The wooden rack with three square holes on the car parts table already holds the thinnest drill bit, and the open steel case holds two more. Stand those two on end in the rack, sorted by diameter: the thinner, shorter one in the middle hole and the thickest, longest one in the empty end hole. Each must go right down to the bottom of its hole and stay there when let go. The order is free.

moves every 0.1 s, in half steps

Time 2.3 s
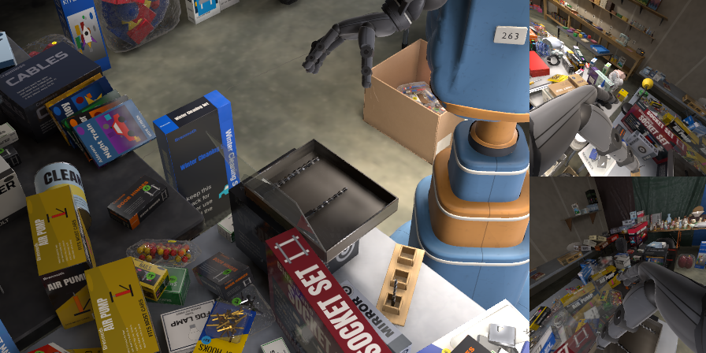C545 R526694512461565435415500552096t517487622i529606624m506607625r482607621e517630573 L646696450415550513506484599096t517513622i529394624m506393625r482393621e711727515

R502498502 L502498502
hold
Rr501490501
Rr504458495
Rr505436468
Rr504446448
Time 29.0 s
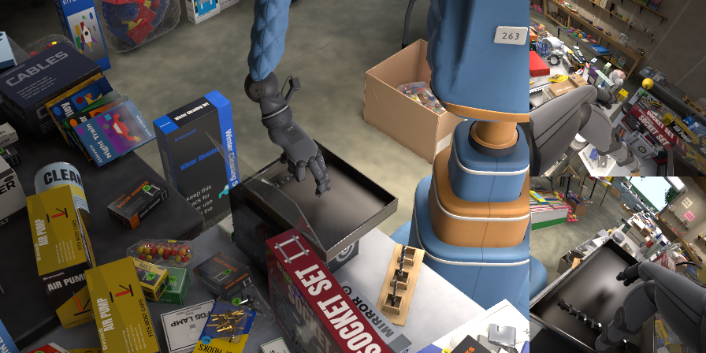C545 R509765516499600501566501425096t517484621i529605624m506605624r487540566e509649561 L646696450415550513506484599096t517513622i529394624m506393625r482393621e711727515

Rt500506502
hold
R501498504t500501500
R502496502t500499500
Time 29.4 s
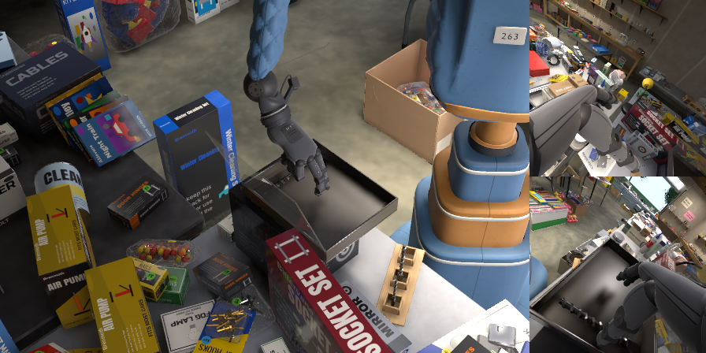C545 R508764517499600501566501425096t517490623i529605624m506605624r487540566e509649561 L646696450415550513506484598096t517513622i529394624m506393625r482393621e711727515

hold
hold
hold
hold
R504500503498500500500
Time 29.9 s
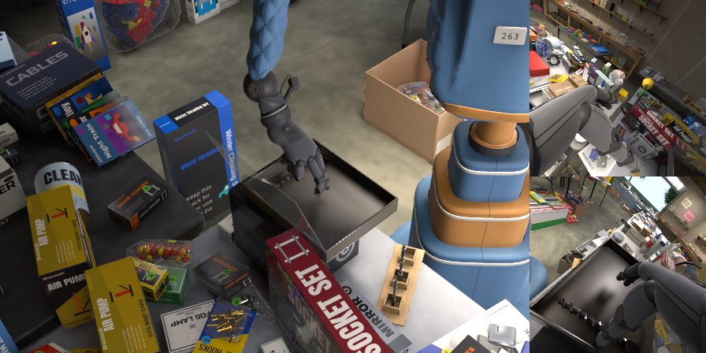C545 R508764516499600501566501425096t517488622i529605624m506605624r487540566e509649561 L646696450415550513506484598096t517513622i529394624m506393625r482393621e711727515

R504506503498502498500
R502508502
R502508502
R502508502
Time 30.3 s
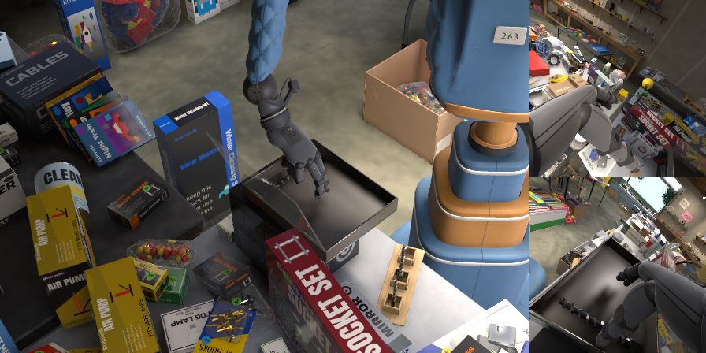C545 R509767516501600500565500424096t517488622i529605624m506605624r487540566e508651562 L646696450415550513506484598096t517513622i529394624m506393625r482393621e711727515

R502508502
R502508500
R502508502
R502508502
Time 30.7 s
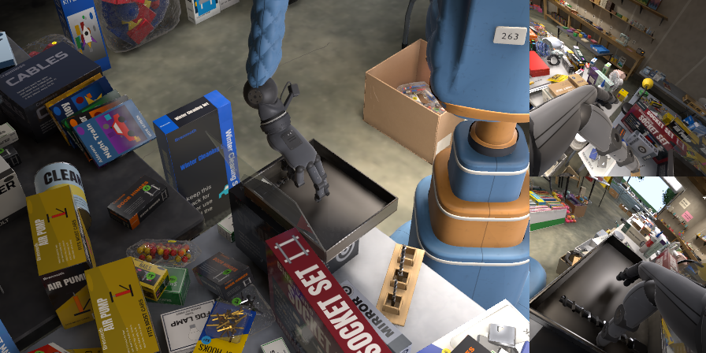C545 R509769516501600500565500424096t517488622i529605624m506605624r487540566e507653562 L646696450415550513506484598096t517513622i529394624m506393625r482393621e711727515

R504506503
R504504503
hold
hold
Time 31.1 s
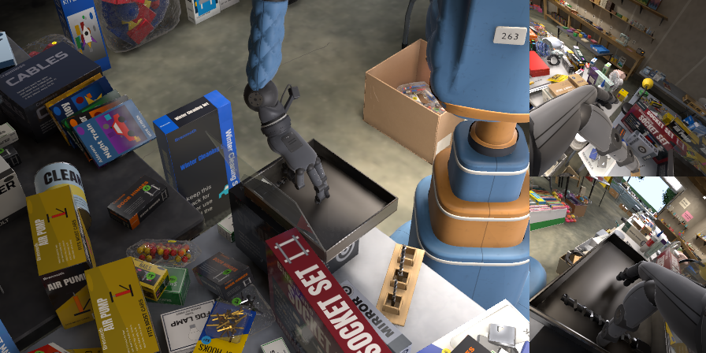C545 R509771517501600500565500424096t517488622i529605624m506605624r487540566e506655562 L646696450415550513506484598096t517513622i529394624m506393625r482393621e711727515

Rt500503501i499495501m500496500
Rt500504501m500495500
Rt500505501
Rt500505502i500497501
Rt500509502i500496501m500497501r500500497
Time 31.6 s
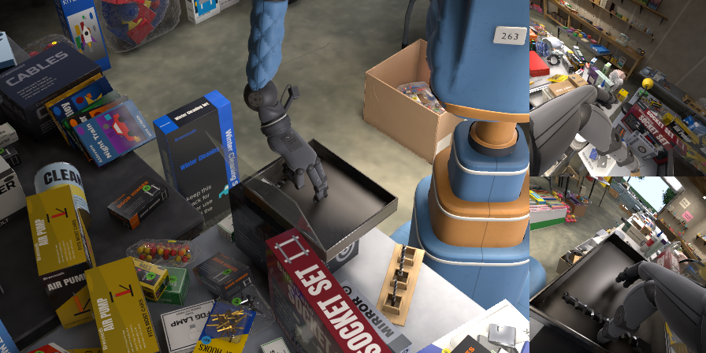C545 R509771517501600500565500424091t517492623i528600625m506601624r487540566e506655562 L646696450415550513506484598096t517513622i529394624m506393625r482393621e711727515

Rt500512503i500494502m500495501
Rt500517503i500492501m500493501r500500497
Rt500518502i500492501m500492500r500500497
Rt500514501i500494501r500500497
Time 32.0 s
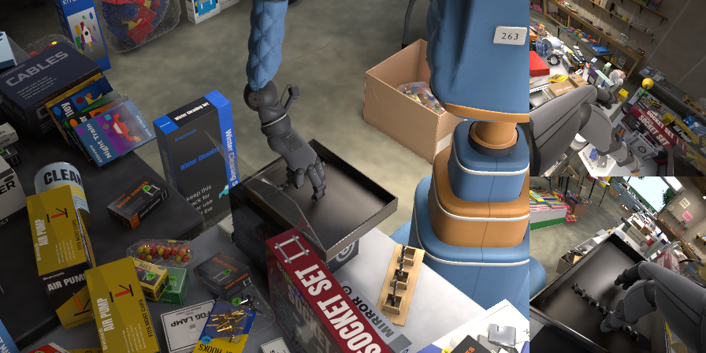C545 R509771517501600500565500424068t517508627i528591627m506594625r487540563e506654562 L646696450415550513506484598096t517513622i529394624m506393625r482393621e711727515

Rt500510500i500494500m500494500r500500497
Rt500500499i500498499m500498500r500500497
R502498502t500500499i500498499m500498500
Rt500498499i500501499m500500499r500501497
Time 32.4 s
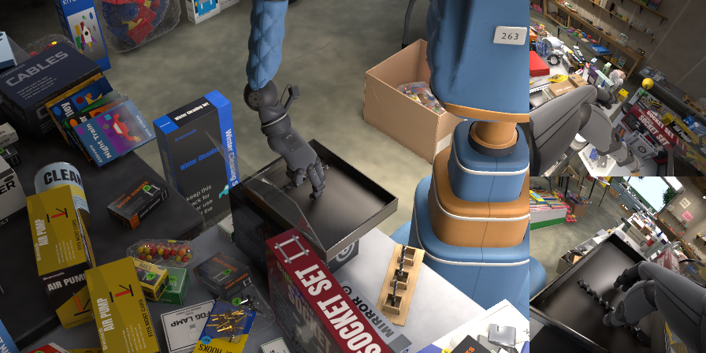C545 R509771517500600500565500424056t517515626i527586627m506589625r487540560e506654562 L646696450415550513506484598096t517513622i529394624m506393625r482393621e711727515

R499498504t500506498i500495499m500495499
Rt500503499i500497499m500497499
R499496506t501511498i500492499m500492499r500502499
Rt500491498i500501499m500499500r500499507
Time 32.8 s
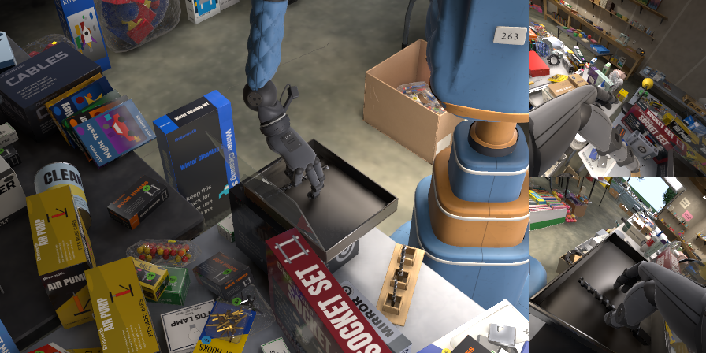C545 R508771517500600500565500424049t517518625i527582625m506585624r487541557e506654562 L646696450415550513506484598096t517513622i529394624m506393625r482393621e711727515

R501496504t500488499i500504500m500502501
R501496504t499491500i500501500m500499501r500499506
Rt499496500i500501500m500500501r500500505
R499498506t500503500i500497500m500497500
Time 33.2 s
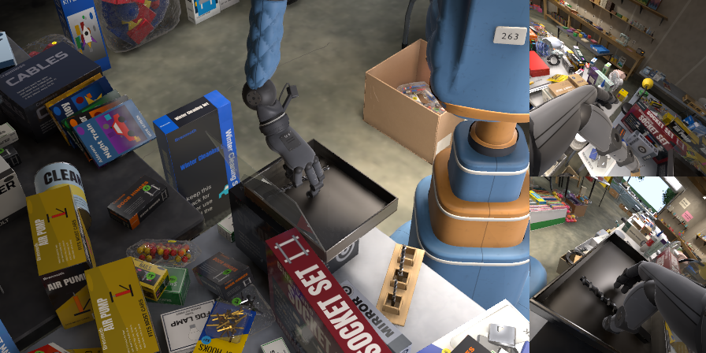C545 R508771517501600500565500424058t517509624i527584625m506584625r487540564e506654562 L646696450415550513506484598096t517513622i529394624m506393625r482393621e711727515

Rt500504500i500500499r500500502
R499496506t501509499i500497500m500496499r500500499
R499496506t500504500i500496500m500496500r500500501
R499496506t500506499i500496500m500496499r500500499
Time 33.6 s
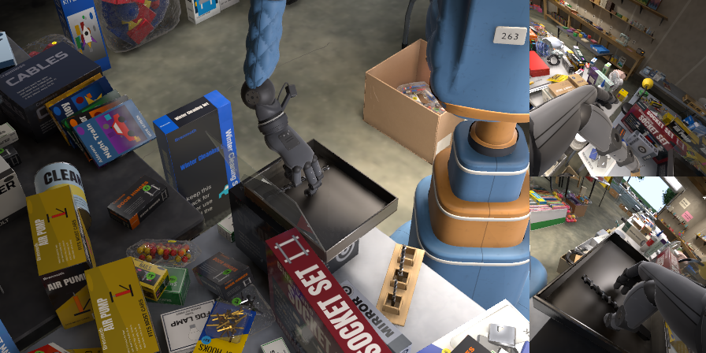C545 R507771518501600500565500424048t517516623i527581625m506580624r487540566e505655563 L646696450415550513506484598096t517513622i529394624m506393625r482393621e711727515

R499496506t499501500i500498500m500498500r500500501
R499496504t500503500i500495500m500495500
R499498504t500503500
R499498506i500495500m500495500
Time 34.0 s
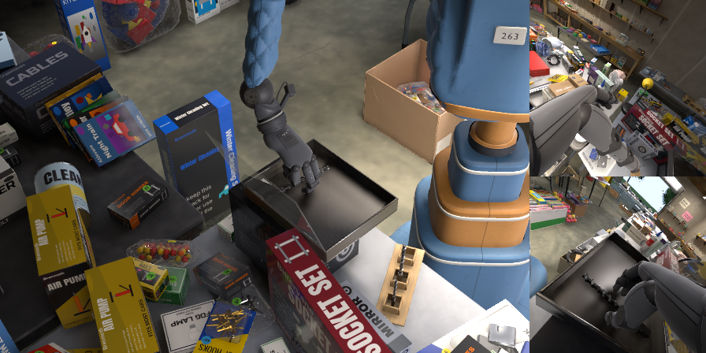C545 R506771519501600500565500424040t517519623i526576625m506576624r487540567e505655563 L646696450415550513506484598096t517513622i529394624m506393625r482393621e711727515

R499496506t500503500i500495500m500495500
R501496504t500503500i500495500m500495500
R501496504t500503500i500495500m500495500
R499496506t500503500i500495500m500495500
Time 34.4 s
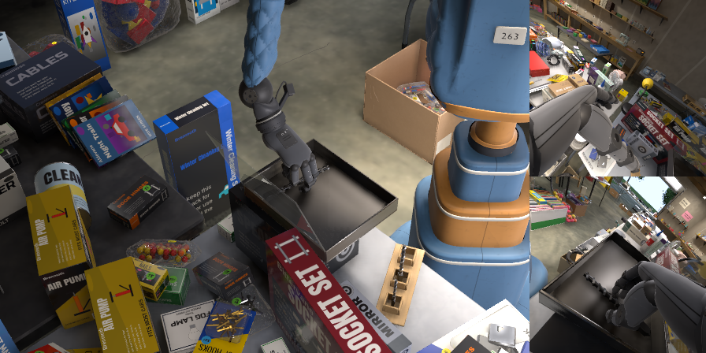C545 R506771520501600500565500424031t517522623i526570625m506570624r487540567e505655564 L646696450415550513506484598096t517513622i529394624m506393625r482393621e711727515

R499496506t500503500i500495500m500495500
R499498506t500503500
R501498504t500504500i500499500
Rt500504500
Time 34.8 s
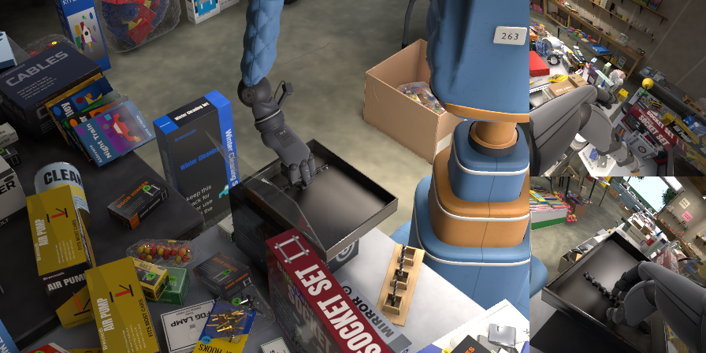C545 R505771520501600500565500424023t517525623i525566625m506565624r487540567e505655564 L646696450415550513506484598096t517513622i529394624m506393625r482393621e711727515

Rt500505499i500496499m500497499r500500499
Rt501513497i499491498m500493498r500500497
Rt502521493i499486496m500488496
Rt502522492i499487496m500488495r500500497
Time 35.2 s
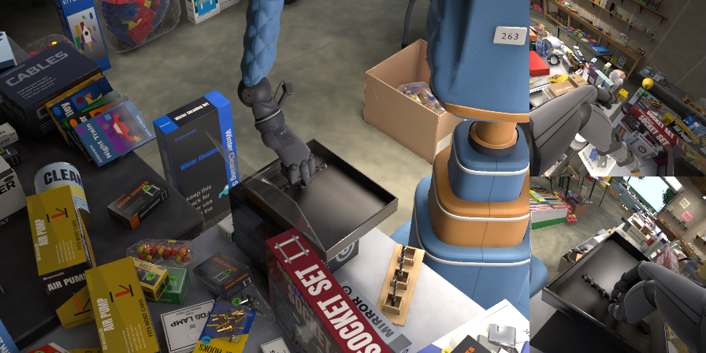C545 R505771520501600500565500424011t517533622i525561624m506560623r487540564e505655564 L646696450415550513506484598096t517513622i529394624m506393625r482393621e711727515

Rt502521492i499487496m500490496r500500497
Rr500500497
Ri499487496m500490496r500500497
Rr500500497
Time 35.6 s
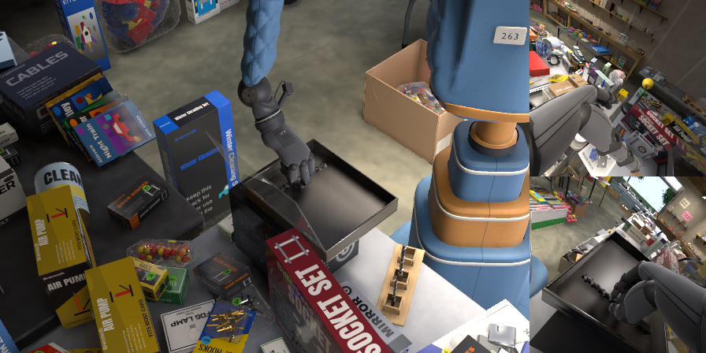C545 R505771520501600500565500424009t517534622i525561624m506559623r487540561e505655564 L646696450415550513506484598096t517513622i529394624m506393625r482393621e711727515

hold
R502494502r500501497
R502484502
R504470503
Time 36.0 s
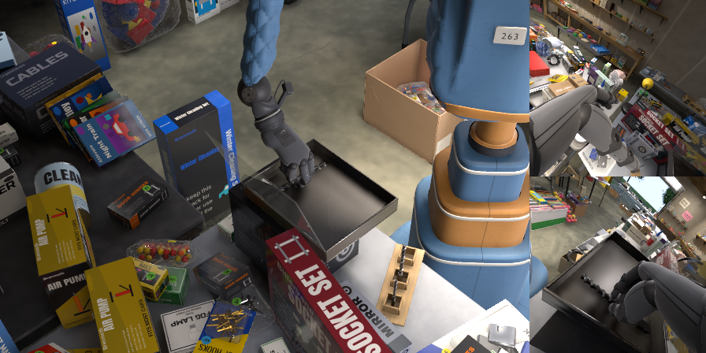C545 R505770520501600500565500424009t517534622i525560624m506559623r487541558e505654564 L646696450415550513506484598096t517513622i529394624m506393625r482393621e711727515

R504452501498500500500
R506442499496502497500t503521492r500501499
R514446498492506489500
R521456495487510480500
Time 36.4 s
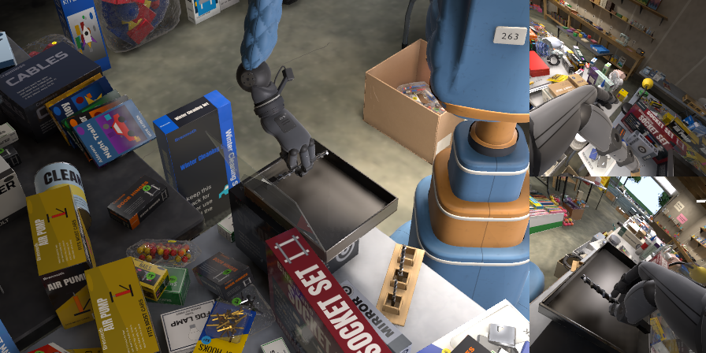C545 R507759520504600497563495423009t517534622i525560624m506559623r487542557e508646567 L646696450415550513506484598096t517513622i529394624m506393625r482393621e711727515

R527466498484514473500e487504528
R532470501484514471500e485510532
R540472505487514469500e484512536
R545472507487514467500e484516536
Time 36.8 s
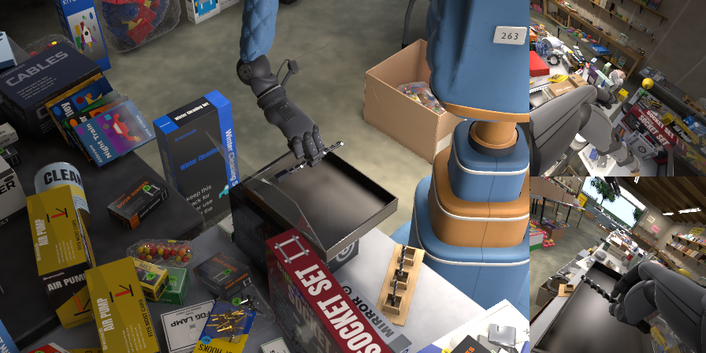C545 R514753519525596484551473418009t517534622i525560624m506559623r487542556e505647575 L646696450415550513506484598096t517513622i529394624m506393625r482393621e711727515

R549472510487514467500e486514534
R553474513489514468500e487516530
R559476514491514468500e489514529
R563476514491512466500e488520526
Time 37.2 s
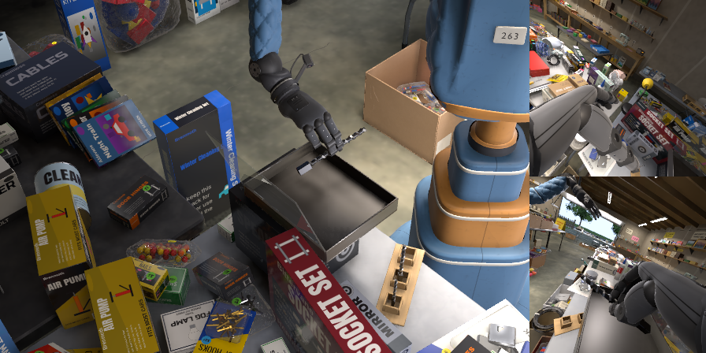C545 R526748521545585473533456417009t517534622i525560624m506559623r487542556e502650582 L646696450415550513506484598096t517513622i529394624m506393625r482393621e711727515

R564478515489512466500e486526524
R564480515491512466500
R564482515493512466500
R564482515493512466500
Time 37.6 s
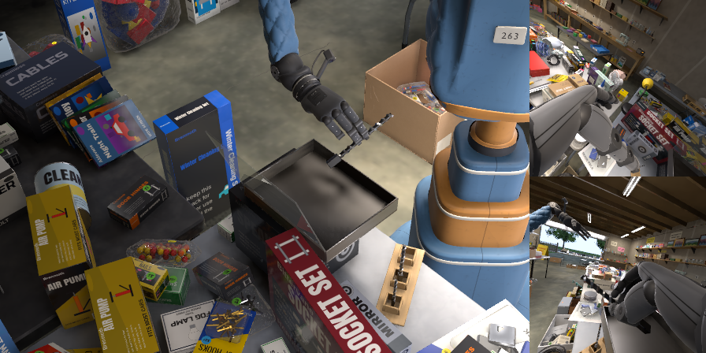C545 R540743523562569463512445417009t517534622i525560624m506559623r487542556e499656587 L646696450415550513506484598096t517513622i529394624m506393625r482393621e711727515

R563486512493512466500
R557488511493512466500
R553494511495514467500
R549500508497516467500
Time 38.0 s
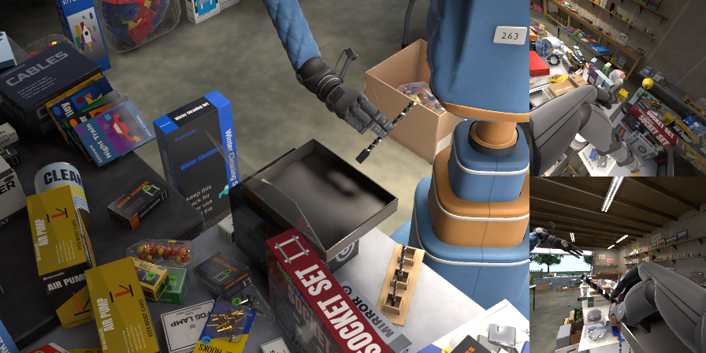C545 R552741525572552455492441420009t517534622i525560624m506559623r487542556e496667591 L646696450415550513506484598096t517513622i529394624m506393625r482393621e711727515

R544506505499518467500
R538514504499518467500
R530524503501518470500
R525532498503520470500
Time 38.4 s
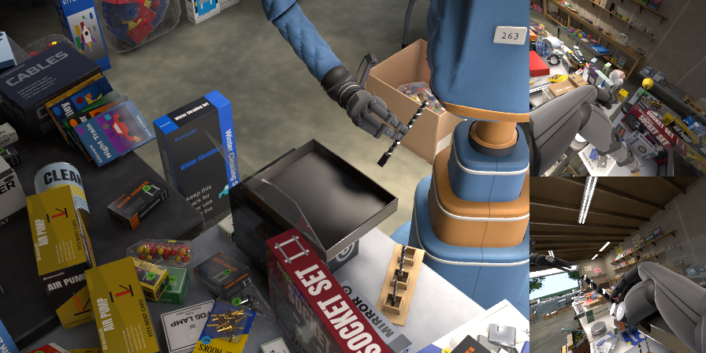C545 R561744525576531443464447423009t517534622i525560624m506559623r487542556e494686596 L646696450415550513506484598096t517513622i529394624m506393625r482393621e711727515

R521544493503522470500
R520554491505522472500
R516564488507522473500
R517572485507524473500
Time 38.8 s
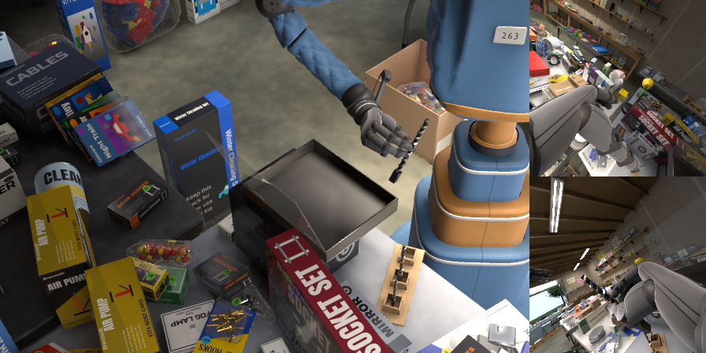C545 R565756522571517431441461429009t517534622i525560624m506559623r487542556e499709601 L646696450415550513506484598096t517513622i529394624m506393625r482393621e711727515

R515582480507524473500
R516588474508522473500
R513590468508522473500
R510588461508522473500
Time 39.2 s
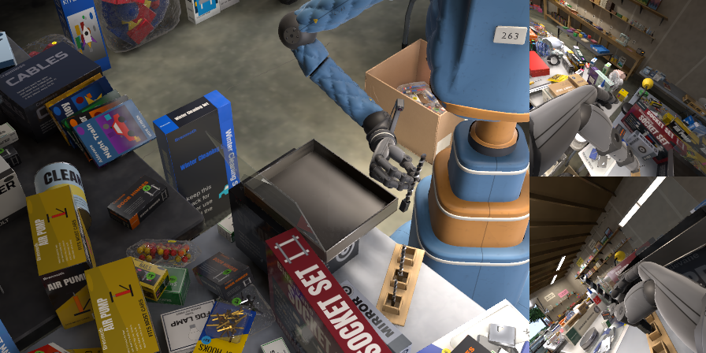C545 R567773517562508422425477438009t517534622i525560624m506559623r487542556e512733604 L646696450415550513506484598096t517513622i529394624m506393625r482393621e711727515

R505576460506518477500
R500560464505514481500
R495544471505512485500
R493530479502510490500
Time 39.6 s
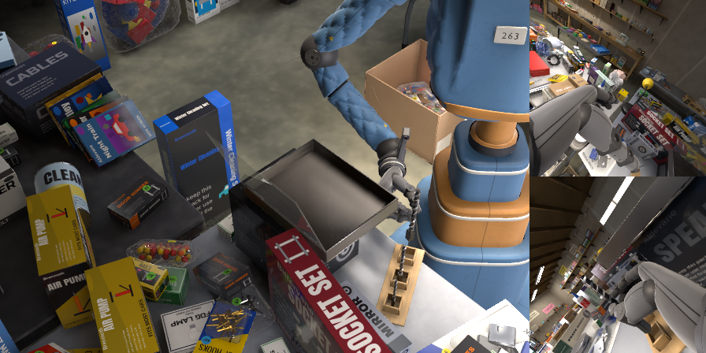C545 R568788508552501415415493448009t517534622i525560624m506559623r487542556e523745601 L646696450415550513506484598096t517513622i529394624m506393625r482393621e711727515

R496516487501506494500
R497506493
hold
R500496500500502500500
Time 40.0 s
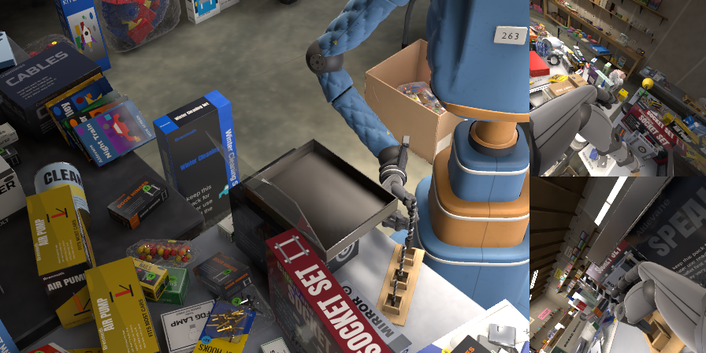C545 R566792505549500413413497451009t517534622i525560624m506559623r487542556e526747599 L646696450415550513506484598096t517513622i529394624m506393625r482393621e711727515

R502496502t504521492i499487495r500501500
hold
R502498502
R502500500498500502500
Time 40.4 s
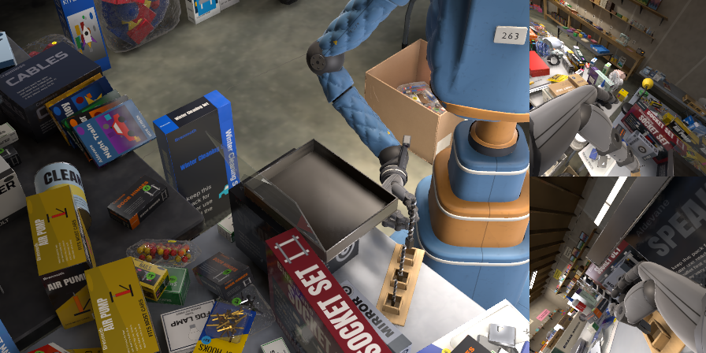C545 R566792505548500412412497452009t517534622i525560624m506559623r486543556e526747600 L646696450415550513506484598096t517513622i529394624m506393625r482393621e711727515

R500504500495500503500
R500506500495500503500
R502506502
R502508502498500502500
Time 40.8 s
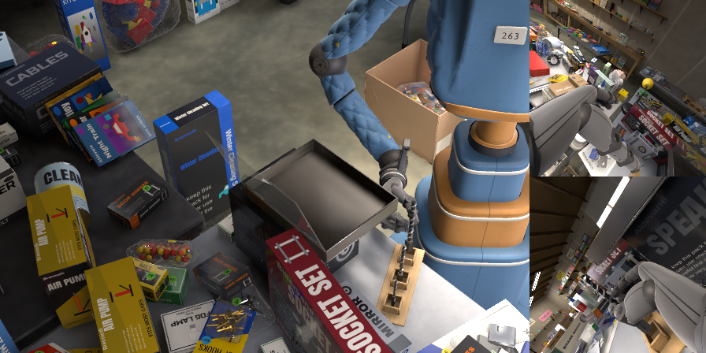C545 R566794505548498413413494452009t517534622i525560624m506559623r486543556e528749599 L646696450415550513506484598096t517513622i529394624m506393625r482393621e711727515

R500508502
R500508502
R502508502
R502508500
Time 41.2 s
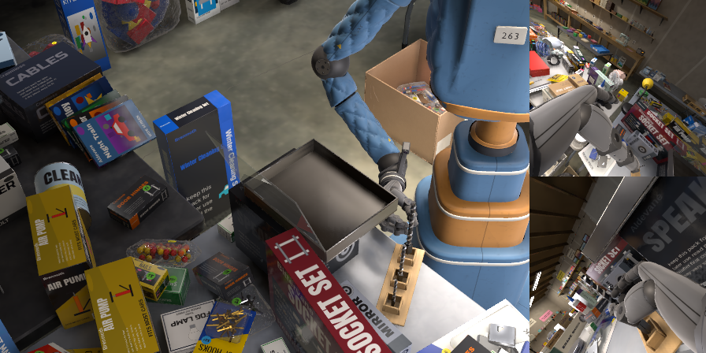C545 R566796505548498413413493452009t517534622i525560624m506559623r486543556e529750598 L646696450415550513506484598096t517513622i529394624m506393625r482393621e711727515

R502508500
R500508502
R500508502
R502508502
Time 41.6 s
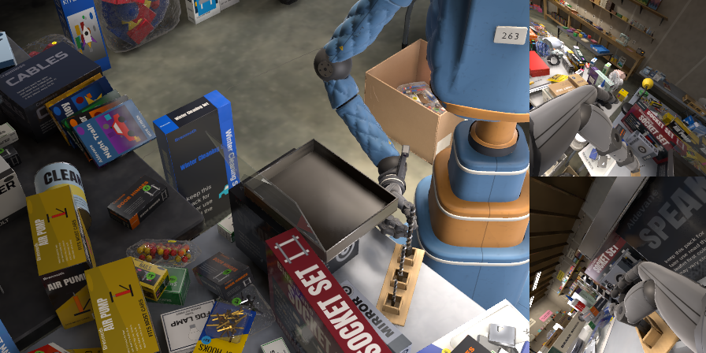C545 R566799505548498412413493452009t517534622i525560624m506559623r486543556e531751597 L646696450415550513506484598096t517513622i529394624m506393625r482393621e711727515

R502508502
R502508502
R502506502
R502504502
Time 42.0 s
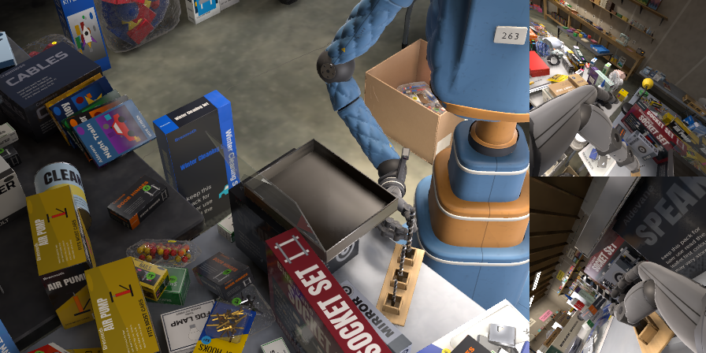C545 R566801505548498413413493452009t517534622i525560624m506559623r486543556e532752597 L646696450415550513506484598096t517513622i529394624m506393625r482393621e711727515

R500502500
R500502500
R502502502
R502502502
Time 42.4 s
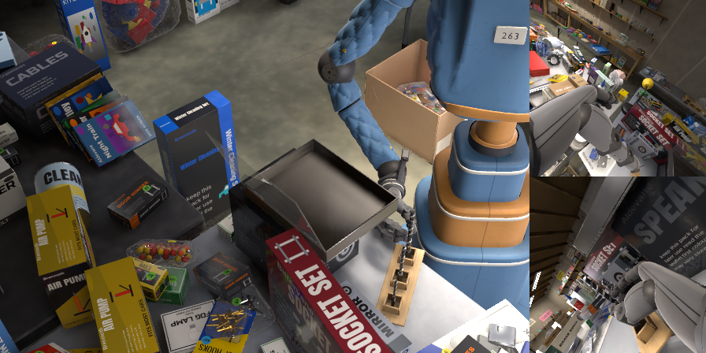C545 R566802505548498413413493452009t517534622i525560624m506559623r486543556e533752596 L646696450415550513506484598096t517513622i529394624m506393625r482393621e711727515

R500504502
R500506502
R502496502
hold
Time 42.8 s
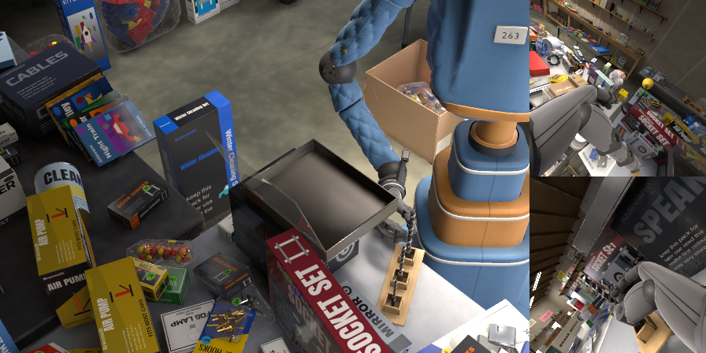C545 R566802505548498413413493452009t518534622i525560624m506559623r486543556e533753596 L646696450415550513506484598096t517513622i529394624m506393625r482393621e711727515

hold
hold
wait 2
R500498502t502512497i499493498m500494498
Rt500501500i500499500m500499500
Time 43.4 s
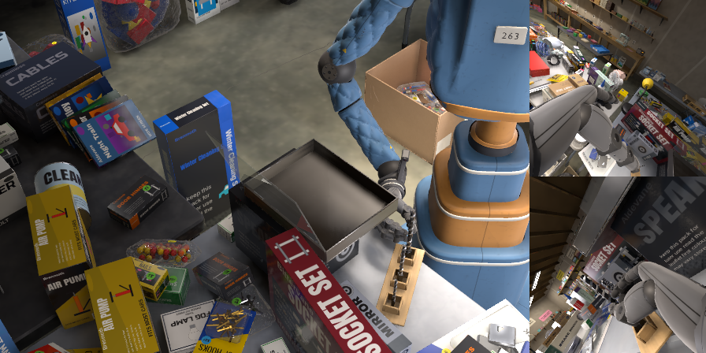C545 R566802505548498412413493452009t518533622i525560624m506559623r486543556e533752596 L646696450415550513506484598096t517513622i529394624m506393625r482393621e711727515

Rt500499500i500501500m500501500
Rt500499500i500502500m500502500
Rt500499500i500502500m500502500
Rt500498500i500503500m500503500
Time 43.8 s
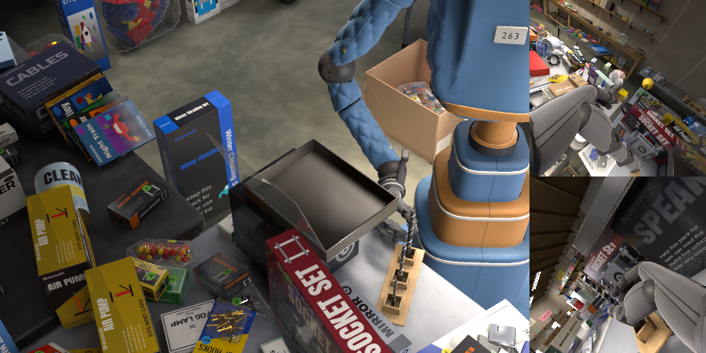C545 R566802505548498412413493452013t518531623i525562625m506560624r486543556e533752596 L646696450415550513506484598096t517513622i529394624m506393625r482393621e711727515

Rt500491500i501508500m500509500r500499503
Rt499490500i501509500m500510500r500499505
Rr500499505
Rt499497501m500504501r500499505
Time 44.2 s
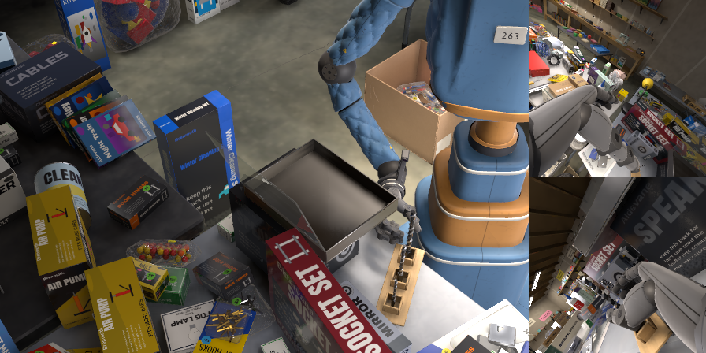C545 R566802505548498412413493452032t517522623i526571625m506570624r487542561e533752596 L646696450415550513506484598096t517513622i529394624m506393625r482393621e711727515

Rr500499505
Rr500499504
R499496506r500499503
R493496515
